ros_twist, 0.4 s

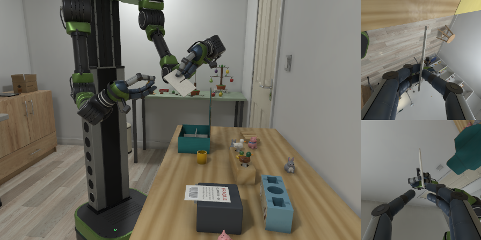R 581 -216 331, 44 86 25, -55 47 -69, 22, tips 0 -20 145, 12 19 147, -12 19 147. L 627 -121 356, -16 -74 -66, 50 -64 59, 0, tips 0 8 144, 12 -6 146, -12 -6 146. Base. Camera 1280 -813 423, -66 71 -24, 73 68 1

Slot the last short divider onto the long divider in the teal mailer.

right_twist: {linear: {x: 0.000, y: -0.001, z: 0.000}, angular: {x: 0.00, y: 0.00, z: 0.00}}
right_gripper: {position: 0.022}
right_thumb: {thumb_x: 0.000, thumb_y: 0.000, thumb_z: 0.000}
right_index: {index_x: 0.000, index_y: 0.000, index_z: 0.000}
right_middle: {middle_x: 0.000, middle_y: 0.000, middle_z: 0.000}
left_twist: {linear: {x: -0.008, y: -0.012, z: 0.007}, angular: {x: 0.00, y: 0.01, z: -0.02}}
left_gripper: {position: 0.000}
left_thumb: {thumb_x: 0.000, thumb_y: 0.000, thumb_z: 0.000}
left_index: {index_x: 0.000, index_y: 0.000, index_z: 0.000}
left_middle: {middle_x: 0.000, middle_y: 0.000, middle_z: 0.000}
cmd_vel: {linear: {x: 0.000, y: 0.000}, angular: {z: 0.000}}
